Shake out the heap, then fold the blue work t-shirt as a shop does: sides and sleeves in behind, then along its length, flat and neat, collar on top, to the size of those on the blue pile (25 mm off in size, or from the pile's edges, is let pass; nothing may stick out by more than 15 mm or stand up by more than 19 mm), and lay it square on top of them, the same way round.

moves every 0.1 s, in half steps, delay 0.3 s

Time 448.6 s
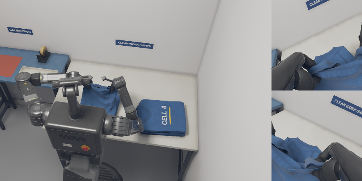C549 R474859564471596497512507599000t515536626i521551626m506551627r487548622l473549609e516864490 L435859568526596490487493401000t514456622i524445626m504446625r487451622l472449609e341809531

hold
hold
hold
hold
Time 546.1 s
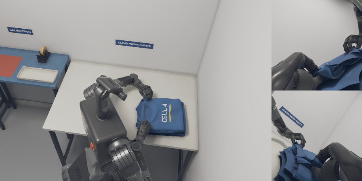C549 R533882506527565571523424561003t517542623i521560626m504559626r487554622l473555609e537869381 L539886565541552425460584537001t519457622i519440625m504443625r488447622l473446609e462854564

R503492500t500495501i500503501m500503501r500505500
R503492500t500492500i500508500m500508500r500509500l500508500
R503492500t500499500i500501500m500502500r500502500l500502500
R503492500t500494500i500506500m500506500r500506500l500506500
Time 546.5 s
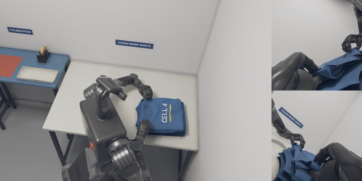C549 R533881506527564572523423560018t515530624i521563625m504563625r488563622l473565609e537869381 L539886565541552425460584537001t519457622i519440625m504443625r488447622l473446609e462854564

R503492500t500499500i500501500m500501500r500501500l500502500
R501492502t500494500i500507500m500506500r500507500l500507500
R502492499t500499500i500501500m500501500r500501500l500501500
R500494487494502502500t500494500i500506500m500506500r500506500l500506500
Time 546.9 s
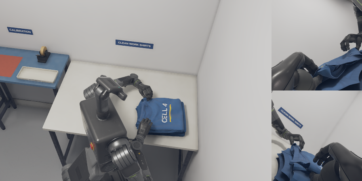C549 R533880507527564572523423560029t515525624i521569626m504569625r488569621l473571609e538869381 L539886565541552425460584537001t519457622i519440625m504443625r488447622l473446609e462854564

R500496474491504505500t500498500i500501500m500501500r500501500l500501500
R498498466487506506500t500493500i500506500m500507500r500506500l500506500
R498498463488506504500t500499500i500501500m500501500r500501500l500501500
R498498463487506506500t500495500i500505500m500505500r500505500l500505500
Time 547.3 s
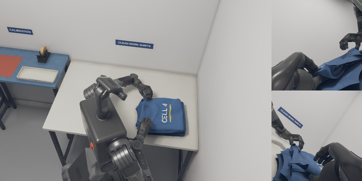C549 R533879506527565571523424560035t515522624i521572626m504572625r488573622l473575609e539868382 L539886565541552425460584537001t519457622i519440625m504443625r488447622l473446609e462854564

R501496466487508506500
R507488477483510508500
R511478488479514512500e523496528
R513472497476516515500e525498547
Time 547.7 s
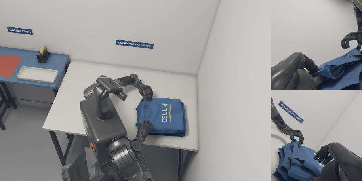C549 R533879499527572564529431566046t515517624i521577626m504577625r488578622l473580610e540867378 L539886565541552425460584537001t519457622i519440625m504443625r488447622l473446609e462854564

R513472500476516515500e523502556
R516472500476516515500
R517472499476516515500
R516470497476518515500
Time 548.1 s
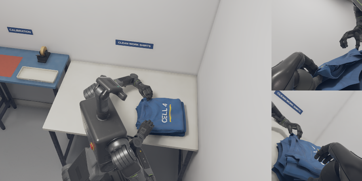C549 R535876496526582551541443572050t514515624i521579625m504579625r488580622l473582610e543866381 L539886565541552425460584537001t519457622i519440625m504443625r488447622l473446609e462854564

R514474499476518515500
R514472499476516515500
R514474499477516516500
R512480498483510511500
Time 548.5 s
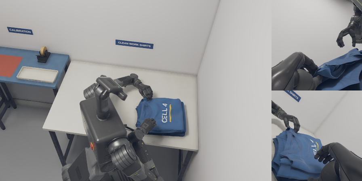C549 R537871496522591534553459574050t514515624i521579625m504579625r488580622l473582610e546866393 L539886565541552425460584537001t519457622i519440625m504443625r488447622l473446609e462854564

hold
hold
hold
hold
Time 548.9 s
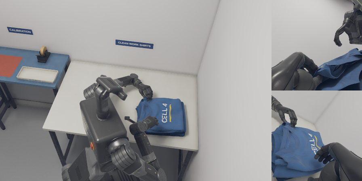C549 R539867495516597520563474574050t514515624i521579625m504579625r488580622l473582610e547866405 L539886565541552425460584537001t519457622i519440625m504443625r488447622l473446609e462854564

hold
hold
hold
hold
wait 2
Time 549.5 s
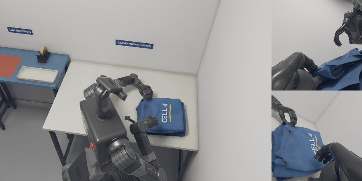C549 R540867495516597520563474574050t514515624i521579625m504579625r488580622l473582610e548866406 L539886565541552425460584537001t519457622i519440625m504443625r488447622l473446609e462854564

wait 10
L500496497t500477489i501517494
L502494496t499486494i502512496m500504498r500498500l500497500
L502494496t497501500i502504499m500499500r500494500l500494500
L502494496t496509502i501500500m500497501r500493500l499492500
L502494496t495514502i500495500m501493501r500492500l499491500
L503492495t496509501i500498500m501497500r500497500l500496500
L503492495503498500500t498510500i500494500m500494500r500493500l501494500
L502492496507494502500t500501500i500499500m500499500r500498500l501498500
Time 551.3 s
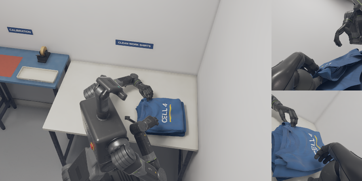C549 R540867495516597520563474574050t514515624i521579626m504579625r488580622l473582610e547866406 L539885565541552425460584537006t518461623i521440626m504441625r488442622l473440609e461854564

L502492496508492504500t501505500i500494500m500494500r500493500l500493500
L502490496508492504500t501500500i500498500m500498500r500498500l500497500
L503490495507492502500t500506500i500493500m500493500r500493500l500493500
L502490496507492502500t500501500i500498500m500498500r500498500l500499500
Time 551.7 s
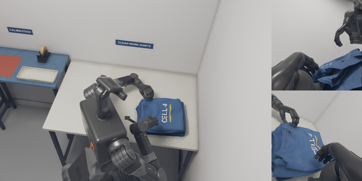C549 R540867495516597520563474574050t514515624i521579625m504579625r488580622l473582610e547866406 L540884564542554427459583538023t514473624i521435626m504435626r488435622l473433609e459854564

L502490493507494502500t500506500i500494500m500494500r500494500l500494500
L502490493508494504500t500502500i500499500m500499500r500499500l500499500
L503490495510494502500t500507500i500494500m500494500r500494500l500494500
L500492497508492504500t500502500i500499500m500499500r500499500l500499500
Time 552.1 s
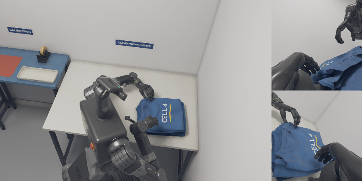C549 R539867495516597520563474574050t514515624i521579625m504579625r488580622l473582610e547866406 L540883564544558431456581539030t515476624i521431626m504430626r488430622l473427609e453854565

L493494508507492502500t500506500i500494500m500494500r500494500l500494500
L488496520505490503500t500501500i500498500m500499500r500499500l500499500
L484496528504490502500t500506500i500493500m500493500r500493500l500494500
L484496531504490502500t500501500i500499500m500499500r500498500l500499500
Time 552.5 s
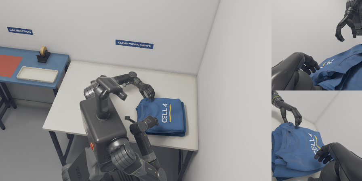C549 R539867495516597520563474574050t514515624i521579625m504579625r488580622l473582610e547866406 L541882564546563437452577542041t515481624i521425626m504425626r488425622l473423610e449853566

L483496529505490503500t500506500i500495500m500494500r500494500l500494500
L483496529505490503500t500502500i500499500m500499500r500499500l500498500
L483494529505490503500t500505500i500495500m500495500r500496500l500496499
L484492528505490503500e478480510
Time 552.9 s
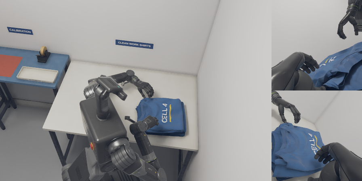C549 R539867495516597520563474574050t514515624i521579626m504579625r488580622l473582610e548866406 L538881569549565442448575541050t515486624i521420626m504420626r488420622l473418610e444851567

L496480521509486511500
L506468511514482517500
L512456506518480522500
L514452504518480522500
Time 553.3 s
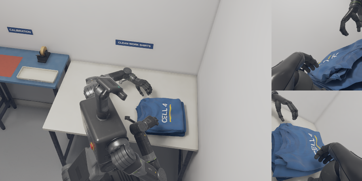C549 R539867495516597520563474574050t514515624i521579625m504579625r488580622l473582610e547866406 L535881575551568448444572540058t515490625i521416626m504416626r488416622l473414609e440848568

L515452506516480523500
L517456505516480523500
L517454505518480522500
L517454505518480522500
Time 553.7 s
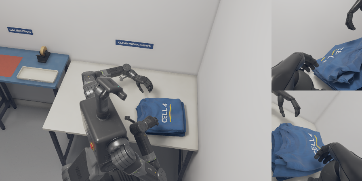C549 R539867495516597520563474574050t514515624i521579625m504579625r488580622l473582610e547866405 L537874578547579461431560539060t515491624i521416626m504415626r488416622l473413609e433839572

L517454505518480522500
L517454505518480522500
L515456503516480520500
L515458506515482519500
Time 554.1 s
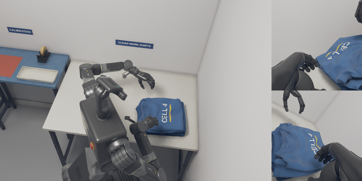C549 R539867495516597520563474574050t514515624i521579625m504579625r488580622l473582610e547866405 L539867579538589476418545535060t515491624i521416626m504415626r488416622l473413609e430827577

L511472504510486512500
L506486501505494506500
hold
hold
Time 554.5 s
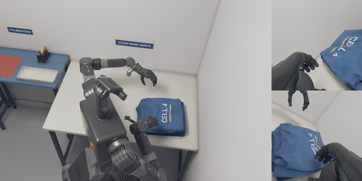C549 R539867495516597520563474574050t514515624i521579626m504579625r488580622l473582610e547866406 L541860581529595489409531529060t515491624i521416626m504415626r488416622l473413609e431818581

hold
L516498479498486504500t501497500m500501500r500501500l500501500
L533498458498472507500t501492500i500503500m500502500r500502500l500502500
L546498442496462508500t500498500i500500499m500501500
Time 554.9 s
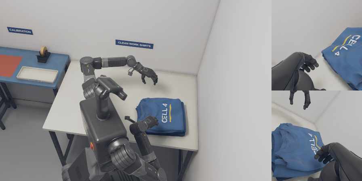C549 R539867495516597520563474574050t514515624i521579625m504579625r488580622l473582610e547866406 L542857582526596493407526526060t515491624i521416626m504415626r488416622l473413609e432817581

L546498442497462505500t500494499i500503499m500503499r500503500l500502500
L544498444497460505500t500501500i500502500r500502500
L543500445497460505500t500497500m500501500r500502500l500502500
L544498444497460505500t500492499i500505500m500502500
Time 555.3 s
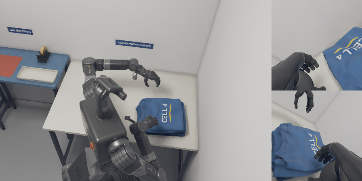C549 R539867495516597520563474574050t514515624i521579626m504579625r488580622l473582610e547866405 L548858574522597496403523509054t515486625i521417625m504417626r488417622l473415609e435819581

L546498445497462505500t500501500i500501500m500500501r500502500l500503500
L546498445498462507500t500497500i500503500m500502500r500502500
L546498445498460507500t500503500m500503500r500503500l500503500
L544498444498460507500t500498500m500501500
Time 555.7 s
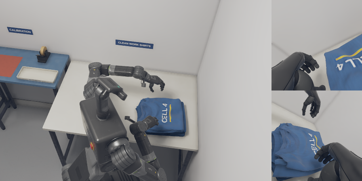C549 R539867495516597520563474574050t514515624i521579625m504579625r488580622l473582610e547866406 L555858565520598499403520487048t515483624i521420625m504419625r488419622l473417609e446828580

L544498444497462505500t500494500i500503500m500502500r500503500l499502500e599532466
L544498444497462505500t500501500i500501500m500501500
L543498445498462507500t500496500i500503500m500503500r500502500l500502500
L543500445496462508500t500502500
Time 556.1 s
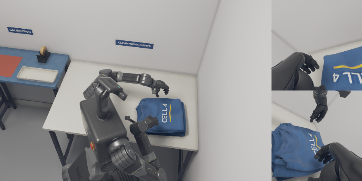C549 R540867495516597520563474574050t514515624i521579625m504579625r488580622l473582610e547866406 L563858555516599501409515462045t515482624i521423625m504421625r488422622l473421609e464838575

L543500445496462508500t500498500i500501500m500501500r500502500l500502500
L543500445498462507500t500492499i500504500m500502500
L543498445498462507500t500499500i500502500m500504500r500503500l500503500
L543498445498464507500t500497500i500503500m500502500
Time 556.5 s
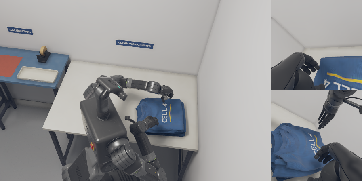C549 R540867495516597520563474574050t514515624i521579626m504579625r488580622l473582610e547866406 L572858544510599502423509437039t515479624i521426625m504424625r488425622l473423609e483842567

L543498445497462505500t500502501m500502500r500502500l500503500
L543498445497462505500t500500501r500502500e576478435
L542500443497462505500t500495499i500503499m500503499r500502500l500502500e577438461
L543498445498464507500t500499500i500500501m500501500e576404477
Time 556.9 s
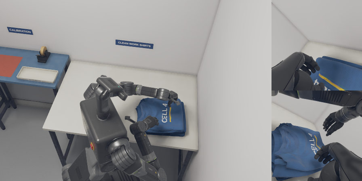C549 R540867495516597520563474574050t514515624i521579626m504579625r488580622l473582610e547866406 L579858535506600502438505422033t515476624i521428625m504427625r488427622l473425609e500843554

L539498453498464507500t500495499i500502500m500501500e568402476
L526496469497476503500t500502500i500500501m500501500e545438476
Lt500502500i500501500m500502500e518476488
hold
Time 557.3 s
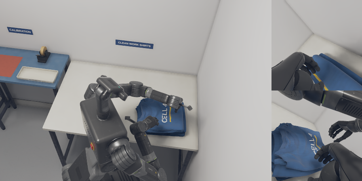C549 R540867495516597520563474574050t514515624i521579625m504579625r488580622l473582610e547866406 L587859524501600501459502409028t515473624i521431625m504429625r488429622l473428609e515834545

L496498501500500500500
hold
hold
L499498524e493484523
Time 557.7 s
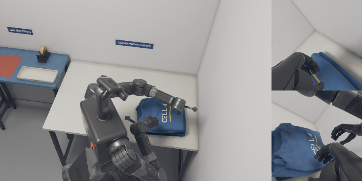C549 R540867495516597520563474574050t514515624i521579626m504579625r488580622l473582610e547866406 L591858520500600500469500405029t515475624i521431626m504430625r488430622l473428609e520826542

L498498551e485466545
R497498500 L497496572e478460556
L497496572e477470547
L497498569
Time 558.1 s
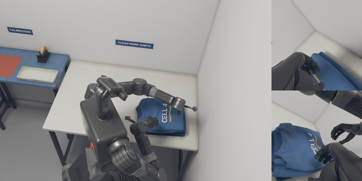C549 R540868495516597520563474574050t514515624i521579625m504579625r488580622l473582610e547866406 L591859521500600500469500405029t515475624i521431626m504430625r488430622l473428609e520825543

L496498565
L497498544
hold
hold
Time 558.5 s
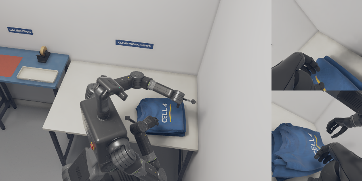C549 R540867495516597520563474574050t514515624i521579625m504579625r488580622l473582610e547866406 L591859536500600500469500405029t515475624i521431626m504430625r488430622l473428609e516819552

hold
hold
hold
hold
